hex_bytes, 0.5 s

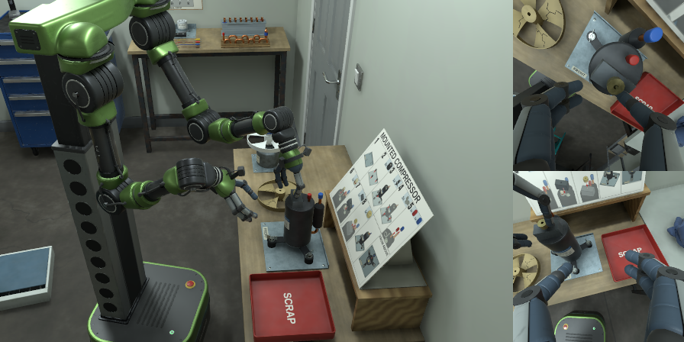R -7 916 1087, 71 71 -6, -9 0 -100, 75, tips 0 -47 145, 12 46 147, -12 46 147. L 114 951 1217, 1 100 0, 57 0 -82, 50, tips 0 36 146, 12 -30 146, -12 -31 146. Base. Camera 2017, 0 59 81, 100 -1 0

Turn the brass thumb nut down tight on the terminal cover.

7FF7FC7FA80080080065C80080080080080080080080080099E7617FA800800800A448007DA7F98008008008008008007FB7FC7FE
